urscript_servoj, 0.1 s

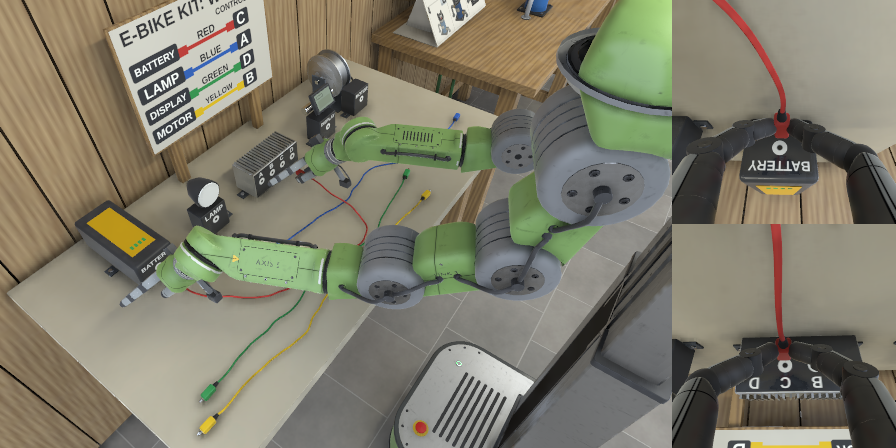R joints -25 2 41 45 -10 -56 -40, 674 -11 918, 72 -1 -70, 1 100 -1, 7, tips 18 -11 145, 18 12 145, -18 103 129, -18 -100 130. L joints 25 10 39 39 36 -62 -105, 681 403 915, 63 0 -78, 0 100 0, 7, tips 18 9 146, 18 -14 146, -18 -104 128, -18 104 128. Torso joints 817. Base. Camera 75 649 1713, 39 -53 -75, -80 -59 0
servoj([-0.4298, 0.0413, 0.7181, 0.7819, -0.1729, -0.9773, -0.6984]) # right
rq_move(241) # right
set_thumb([0.018, -0.011, 0.145]) # right
set_index([0.018, 0.012, 0.145]) # right
set_middle([-0.018, 0.103, 0.129]) # right
set_ring([-0.018, -0.100, 0.130]) # right
servoj([0.4352, 0.1806, 0.6848, 0.6731, 0.6320, -1.0865, -1.8310]) # left
rq_move(241) # left
set_thumb([0.018, 0.009, 0.146]) # left
set_index([0.018, -0.014, 0.146]) # left
set_middle([-0.018, -0.104, 0.128]) # left
set_ring([-0.018, 0.104, 0.128]) # left
set_torso([0.817])
set_base([0.000, 0.000, 0.0000])

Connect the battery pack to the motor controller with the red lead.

servoj([-0.4231, 0.0622, 0.6997, 0.7655, -0.1740, -0.9480, -0.7216]) # right
rq_move(255) # right
set_thumb([0.018, 0.019, 0.125]) # right
set_index([0.018, -0.031, 0.113]) # right
servoj([0.4327, 0.1955, 0.6759, 0.6634, 0.6336, -1.0874, -1.8381]) # left
rq_move(254) # left
set_thumb([0.018, -0.022, 0.124]) # left
set_index([0.018, 0.031, 0.113]) # left
